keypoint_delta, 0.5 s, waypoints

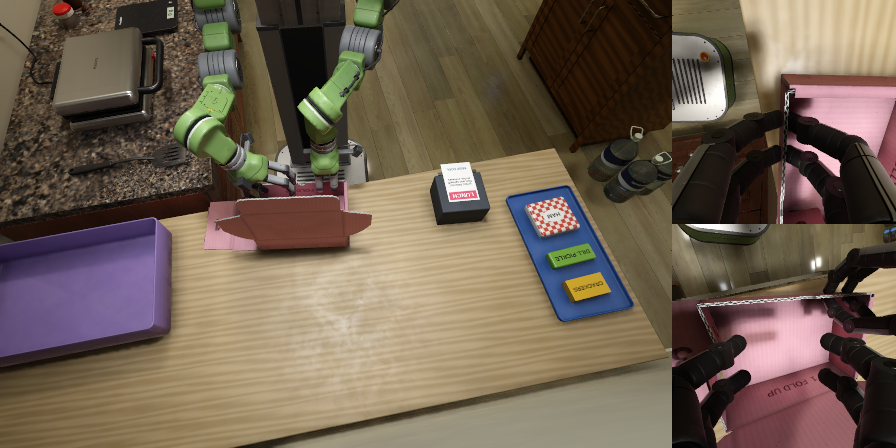R -179 780 466, 42 91 1, 91 -42 3, 65, tips 19 -41 146, 18 41 147, -18 41 147, -18 -41 147. L -60 840 520, 0 99 -10, 4 -10 -99, 0, tips 18 5 145, 18 -7 146, -18 -7 146, -18 5 146. Base. Camera 897, -4 90 43, 100 4 0

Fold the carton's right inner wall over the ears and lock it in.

R382499489496502500504499500t500500500i500500500m500500500r500500500 L500501500500500500500500500t500470478i500542465m500542466r500457464 B500500500
